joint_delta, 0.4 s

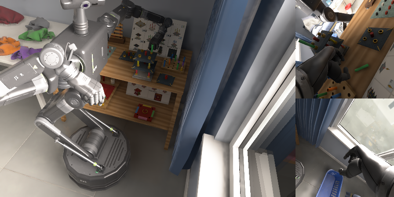R joints 77 120 -22 141 121 -81 29, 207 -335 1161, 1 0 -100, 100 8 1, 23, tips 15 20 125, 15 73 125, 7 44 74, -10 40 66, -22 39 59. L joints 71 88 -86 72 119 -99 -138, 262 575 864, 2 2 -100, 49 87 2, 13, tips 17 -26 106, 18 -65 107, 7 -43 74, -10 -40 66, -21 -39 59. Torso joints 281. Base. Camera 500 -852 1757, -12 70 -70, 97 24 8

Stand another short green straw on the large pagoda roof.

R501501500500501500499500t500500500i500500500m500500500r500500500l500500500 L460416479409458497469499t501499500i500499500m500500500r500500501l500500501 B500500500
